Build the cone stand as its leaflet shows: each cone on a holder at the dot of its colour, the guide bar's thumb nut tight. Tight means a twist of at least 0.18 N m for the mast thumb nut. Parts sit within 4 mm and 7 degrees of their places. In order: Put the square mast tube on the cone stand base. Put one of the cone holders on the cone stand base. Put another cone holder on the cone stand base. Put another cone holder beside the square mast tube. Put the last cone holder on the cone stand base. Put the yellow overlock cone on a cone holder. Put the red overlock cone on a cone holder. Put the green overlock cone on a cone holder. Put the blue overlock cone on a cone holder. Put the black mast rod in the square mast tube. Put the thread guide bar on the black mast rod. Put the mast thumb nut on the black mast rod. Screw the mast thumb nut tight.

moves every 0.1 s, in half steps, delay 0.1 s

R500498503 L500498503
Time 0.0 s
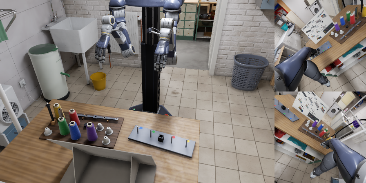C534 R446652570500600500467500406096t515488623i521606624m504606625r487607622l472604602e479665624 L530647530500600500533500594096t515512623i521394624m504394625r487393622l472396602e555664584

Rm500498500
Ri498500500m500481499r500489501l500498501
Ri496500500m500456485r500458494l502476507
Ri495500500m502445462r502437467l506446496
R498500503m502460457r503450448l507439468
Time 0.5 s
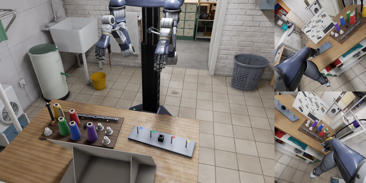C534 R446652570500600500467500406086t515488623i518605624m504572617r487576620l473588608e479665624 L530647530500600500533500594096t515512623i521394624m504394625r487393622l472396602e555664584

Ri498500500m502483469l505462455
Rl501489465
Rm500499494l500500486
Rm500500496r500501495l501500495
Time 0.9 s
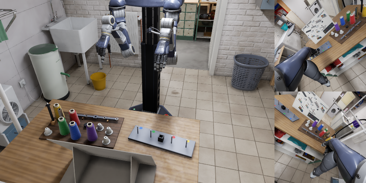C534 R446652570500600500467500406072t515488623i515605624m506544578r490539571l478538564e479665624 L530647530500600500533500594096t515512623i521394624m504394625r487393622l472396602e555664584

Rl501501497 B502500503
Rr500500498l501500498 B509501511
Rr500500499l500501499 L499500502 B518503521
B526505531
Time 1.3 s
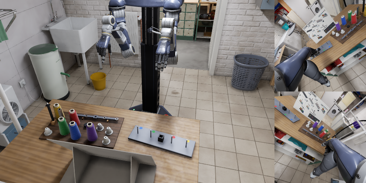C534 R447652567500600500469500405072t515488623i515605624m506544575r490540567l479538560e479665622 L532647529500600500531500595096t515512623i521394624m504394625r487393622l472396602e555664583

B534506541
B540507549
B546509555
B550510560
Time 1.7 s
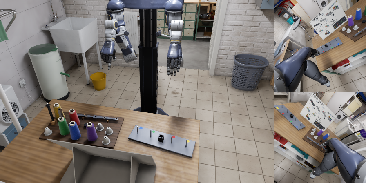C534 R459652542500600500482500402072t515488623i515605624m506544575r490540566l479539560e483665603 L548647515500600500518500598096t515512623i521394624m504394625r487393622l472396602e563664574

B552511564
B553511566
B553511565
R502498504 B552511563
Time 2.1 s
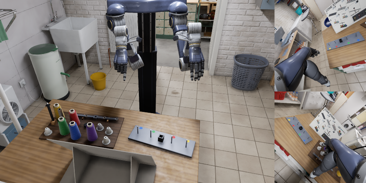C534 R483652510500600500501500400072t515488623i515605624m506544575r490540566l479539560e494665575 L576647501500600500499500600096t515512623i521394624m504394625r487393622l472396602e579664562

B549510560
B544509554
B539507547
B532506539
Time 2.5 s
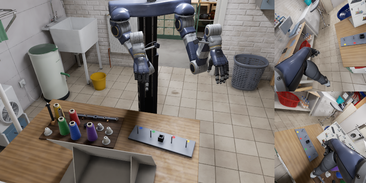C534 R510652485500600501518501402072t515488623i515606624m506544575r490540566l479539560e510665551 L603648493500600500481500598096t515512623i521394624m504394625r487393622l472396602e595664553

B524504530
B516502519
B507501509
hold
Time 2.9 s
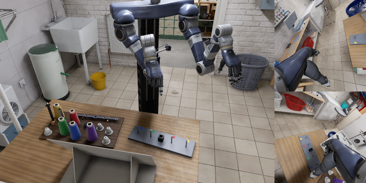C534 R524652476499600500526501404072t515488623i515606624m506544575r490540566l479539560e520665540 L615648491499600500474500596096t515512623i521394624m504394625r487393622l472396602e604664550

hold
hold
hold
hold
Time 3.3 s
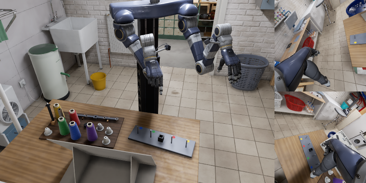C534 R523652477500600500526500404072t515488623i515606624m506544575r490540566l479539560e520665539 L615647492500600500473500596096t515512623i521394624m504394625r487393622l472396602e605664550

hold
hold
hold
hold
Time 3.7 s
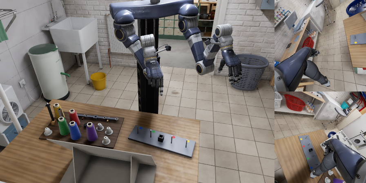C534 R523652476500600500526500404072t515488623i515606624m506544575r490540566l479539560e520665539 L615647491500600500474500596096t515512623i521394624m504394625r487393622l472396602e605664550

R476504502500510500500t500502501i500498501
R452508502500520500500t500510502i500490502
R432512502500528500500t500512501i500488501
R419514503500532500500t500513501i500489500
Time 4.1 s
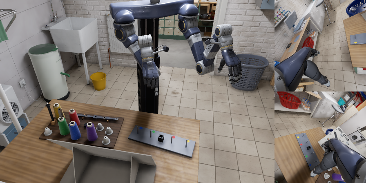C534 R517653476500600500517500401063t515493624i515598626m506544575r490540566l479539560e518666540 L615647491500600500473500596096t515512623i521394624m504394625r487393622l472396602e605664550

R412514505500534500500
R414514507500534500500i500491499
R415514505500536500500t500503498i500488500
R414514502499536502500t500507499i500487500
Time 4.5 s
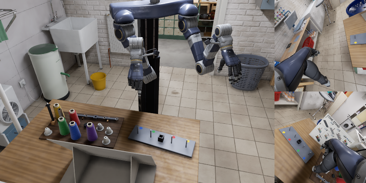C534 R498657477500600500491500400046t515504625i515586625m506544575r490540566l479539560e513670540 L615647491500600500474500596096t515512623i521394624m504394625r487393622l472396602e605664550

R416514503499536502500t500510499i500488500
R415514505500536500500t500511500i500495500e486504495
R415514505500536500500t500511500i500495500e489502492
R415514505502534501500t500510500i500496500e484502491
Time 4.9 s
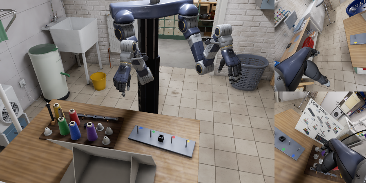C534 R480660478500600500464500407028t515515624i516573625m506544575r490540566l479539560e509672539 L615647491500600500474500596096t515512623i521394624m504394625r487393622l472396602e605664550

R416514503500534503500t500502500i500494499m500500499l500500499e483502490
R416514503499536502500t501513497i502482496m500500497r500500497l500500498e484502488
R415516505500536500500t500501500i500498500m501500500r500500499l500500499e486500485
R415514505500536500500t501513498i501491498m500500499r500500499l500500499
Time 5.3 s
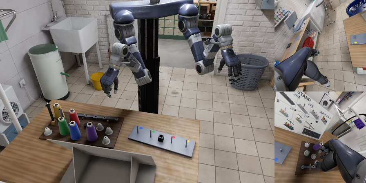C534 R461663479500600500441500420011t516526623i517561623m506544573r490540565l479539559e505672537 L615647491500600500474500596096t515512623i521394624m504394625r487393622l472396602e605664550

R416514503499534502500t499497501i498509502m500500502r500500502l500500501
R416514503499534502500r500500501
R415514505499536502500
R415514505499536502500
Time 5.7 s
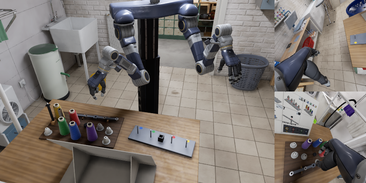C534 R443667479500600500421500438015t515526624i515568625m506544574r490540566l479539559e502671532 L615647491500600500474500596096t515512623i521394624m504394625r487393622l472396602e605664550

R415514505500536500500
R418514504500534500500i500501500
R418514504499534502500
R416514503499536502500
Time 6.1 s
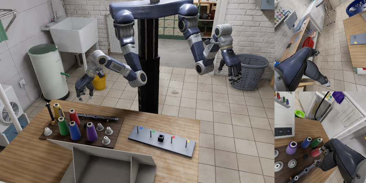C534 R424670480501600500408501461017t515524624i515569625m506544575r490540566l479539559e497668525 L615647491500600500474500596096t515512623i521394624m504394625r487393622l472396602e605664550

R415514505499536502500
R416514506499536502500
R418514504499534502500
R418514504500534503500
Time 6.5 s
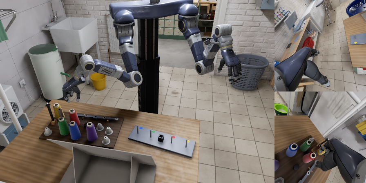C534 R406673481500600500401500487018t515524624i515570625m506544575r490540566l479539559e490664518 L615647491500600500474500596096t515512623i521394624m504394625r487393622l472396602e605664550

R418518504502536501500
R422522502500534500500
R439528503499526502500
R460530503499516502500e480492493
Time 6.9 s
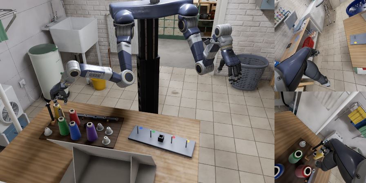C534 R388678481501600501401501513018t515524624i515570625m506544575r490540566l479539559e479659511 L615647491500600500474500596096t515512623i521394624m504394625r487393622l472396602e605664550

R482520504499508502500
hold
hold
R502496501
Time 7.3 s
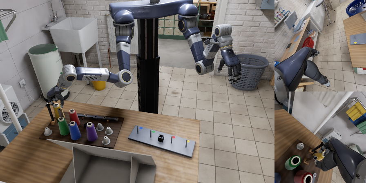C534 R384682482500600500402500518018t515524624i515570625m506544575r490540566l479539559e476658510 L615647491500600500473500596096t515512623i521394624m504394625r487393622l472396602e605664550

R502500501
R502512501
R504526501
R504534501
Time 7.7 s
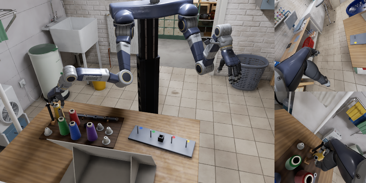C534 R384684482500600500402500518018t515524624i515570625m506544575r490540566l479539559e477658510 L615647491500600500474500596096t515512623i521394624m504394625r487393622l472396602e605664550

R502536501499498502500t500503500i500496500
R500530503t500504500i500495500
R500520503500500500500i500495500
R500510503t500503500i500495500
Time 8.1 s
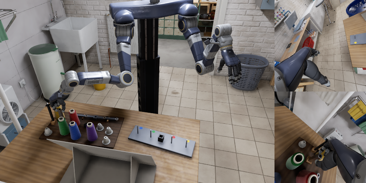C534 R385691481499600500401499517013t515527624i515566626m506544574r490540566l479539559e478661513 L615647491500600500474500596096t515512623i521394624m504394625r487393622l472396602e605664550

Rt500503500i500495500
Rt500503500i500494500
Rt500503500i501494500
Rt500503500i501494500
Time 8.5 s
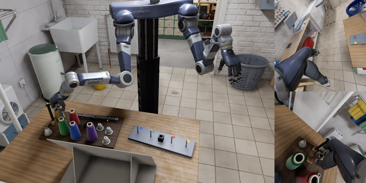C534 R385692481499600500402499517007t515530624i515560626m506544574r490540566l479539559e478662514 L615647491500600500473500596096t515512623i521394624m504394625r487393622l472396602e605664550

Rt500501500i500497499
Rt501505499i501494498m500500499r500500499l500500499
Rt501510497i502491496m500500497r500500497l501500497
Rt501512496i502490496
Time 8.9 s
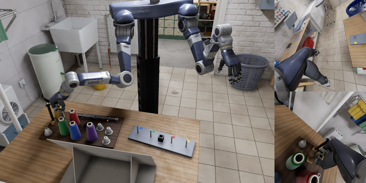C534 R385692481499600500402499517006t515530624i516558626m506544574r490540565l478539559e478662514 L615647491500600500473500596096t515512623i521394624m504394625r487393622l472396602e605664550

Rt501513496i502489496m500500497r500500497l501501497
R502496504t501511497m500500497r500500497l501501497
Rm500500497r500500497
Ri501488496m500500497r500500497l500500498
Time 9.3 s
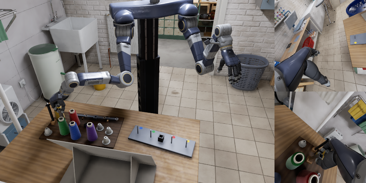C534 R385692482499600500402499517004t515532624i517558625m506544570r490540561l479540555e478662514 L615647491500600500473500596096t515512623i521394624m504394625r487393622l472396602e605664550

hold
Rm500500497r500501497l500500498
hold
R500484503m500500497l500501498
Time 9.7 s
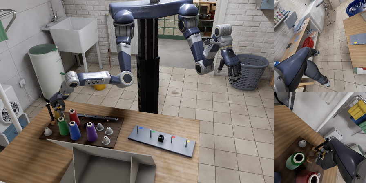C534 R385692482499600500402499517005t515531624i516557625m506544567r491541558l479540553e478662514 L615647491500600500474500596096t515512623i521394624m504394625r487393622l472396602e605664550

R500460503m500500497r499501499
R502432504500496500500
R502406501500488500500
R506394502500482500500t502512497m500501499r500501499l500501500
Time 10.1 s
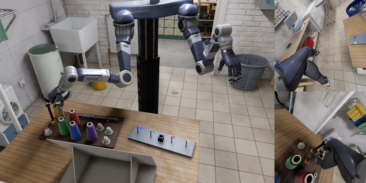C534 R385681482499600500401499515005t515531624i516557625m507544564r490542557l479541551e477659511 L615647491500600500473500596096t515512623i521394624m504394625r487393622l472396602e605664550

R514392501500478500500e497458466
R536404494500476500500e513464472
R565424485500474500500e531480485
R588452480500474500500e549498501
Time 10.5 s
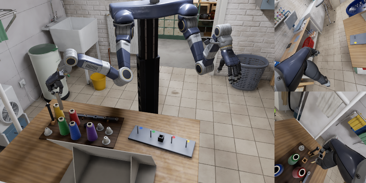C534 R390660480499600500400499498005t516531624i516557625m507545563r490542556l478542551e477651505 L614647491500600500473500596096t515512623i521394624m504394625r487393622l472396602e605664550

R602478478500474500500e559512513
R608494477500474500500
R607504479501476498500
R605510478501476498500
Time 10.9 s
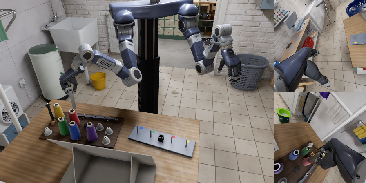C534 R412656474499600500402499478005t516531624i516557625m507545563r490542556l478542551e489654508 L615647491500600500473500596096t515512623i521394624m504394625r487393622l472396602e605664550

R604512476500474497500
R605512478500474497500
R605510478500476500500
R606510476500474500500
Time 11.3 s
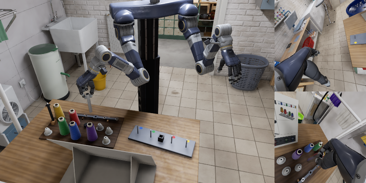C534 R436659469499600500408499460005t516531624i516557625m507545563r490542556l478542551e500660516 L615647491500600500474500596096t515512623i521394624m504394625r487393622l472396602e605664550

R605510478501474498500
R604510476500476497500e537508534
R604510476500474497500e535506533
R605510478500474500500
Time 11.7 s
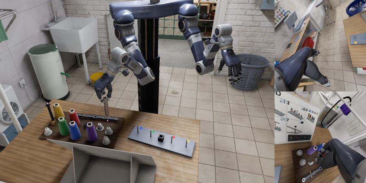C534 R459661463500600500417499444005t516531624i516557625m507545563r490542556l478542551e509663525 L615647491500600500473500596096t515512623i521394624m504394625r487393622l472396602e605664550

R605512478500474500500
R604512476501476498500
R604510476501476498500
R605510475498474499500
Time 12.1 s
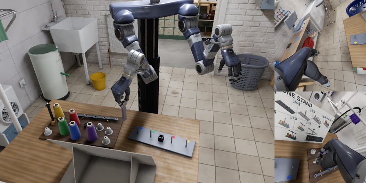C534 R482664457499600500430500429005t516531624i516557625m507545563r490542556l478542551e514665531 L615647491500600500473500596096t515512623i521394624m504394625r487393622l472396602e605664550

R605510475498474499500
R604510476498474499500
R602512478500474500500
R602518478500474500500
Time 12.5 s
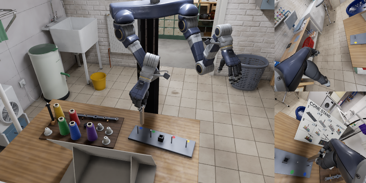C534 R505667451499600500445499416005t516531624i516557625m507545563r490542556l478542551e518664534 L615647491500600500473500596096t515512623i521394624m504394625r487393622l472396602e605664550

R600524478500476497500e521488505
R583530481500480497500e517492507
R555538488498486499500
R528530496
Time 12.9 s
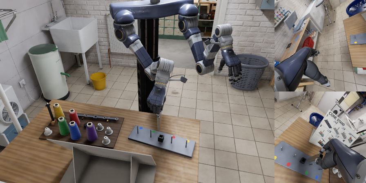C534 R525673446500600500460500409005t516531624i516557625m507545563r490542556l478542551e522662536 L615647491500600500473500596096t515512623i521394624m504394625r487393622l472396602e605664550

R507514500
hold
hold
hold
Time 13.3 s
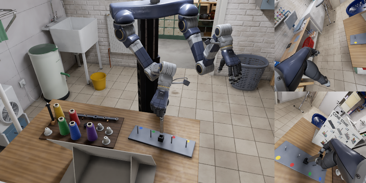C534 R527676445500600499461499408005t516531624i516557625m507545563r490542556l478542551e522663537 L615647491500600500474500596096t515512623i521394624m504394625r487393622l472396602e605664550

hold
hold
R494498501
hold
Rt500512497i502489497r500501500
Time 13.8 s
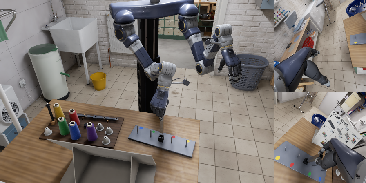C534 R527676445500600499461499408005t516531624i516557625m507545563r490542556l478542551e522663537 L615647491500600500473500596096t515512623i521394624m504394625r487393622l472396602e605664550

hold
hold
hold
R497504500
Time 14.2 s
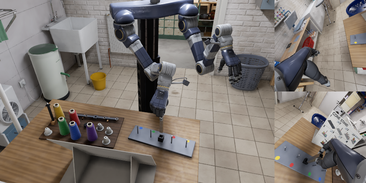C534 R527676445500600499461499408005t515532624i516558626m507545563r490543556l478542551e521663537 L615647491500600500474500596096t515512623i521394624m504394625r487393622l472396602e605664550

R497508500
R497510500
R497508500
R497508500
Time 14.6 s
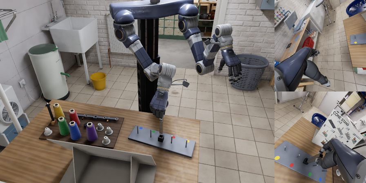C534 R527678445500600499461499408005t515532624i516558626m507545563r490543556l478542551e521664537 L615647491500600500474500596096t515512623i521394624m504394625r487393622l472396602e605664550

R497510500500498500500
R497510500
R497510500500500500500
R498510503
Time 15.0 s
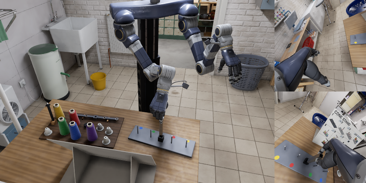C534 R527680444500600499462499408005t515532624i516558626m507545563r490543556l478542551e520664538 L615647491500600500473500596096t515512623i521394624m504394625r487393622l472396602e605664550

R498510503t502511497i501488496
R499508502
R499506502
R499506502
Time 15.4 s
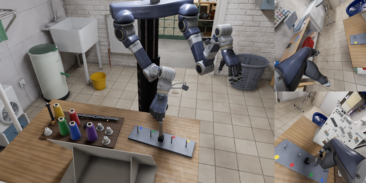C534 R527683445500600500461500408005t515532624i516558626m507545563r490543556l478542551e519665538 L615647491500600500473500596096t515512623i521394624m504394625r487393622l472396602e605664550

R499506502
R498508503
R498508503
R499508502
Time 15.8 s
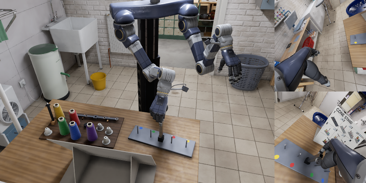C534 R527685445500600499461500408005t515532624i516558626m507545563r490543556l478542551e519666539 L615647491500600500473500596096t515512623i521394624m504394625r487393622l472396602e605664550

R499508502
R496508502
R498508503
R499508502
